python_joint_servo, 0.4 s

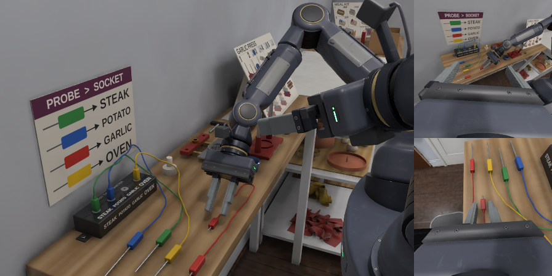R joints 15 52 36 109 -13 17 115, 443 46 36, 7 70 -71, 99 -11 0, 25. L joints -10 -50 -22 127 19 58 120, 267 245 341, 70 -59 -41, -61 -78 8, 110. Torso joints 538. Base. Camera 229 741 512, 30 -87 -39, -95 -32 0
right.servo_j([0.267, 0.914, 0.629, 1.906, -0.230, 0.297, 2.001])
right.gripper.move(0.025)
left.servo_j([-0.169, -0.864, -0.388, 2.224, 0.337, 1.017, 2.093])
left.gripper.move(0.110)
torso.move(0.538)
base.move(0.000, 0.000, 0.000)

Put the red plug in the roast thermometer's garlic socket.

right.servo_j([0.228, 0.969, 0.591, 1.885, -0.237, 0.250, 1.997])
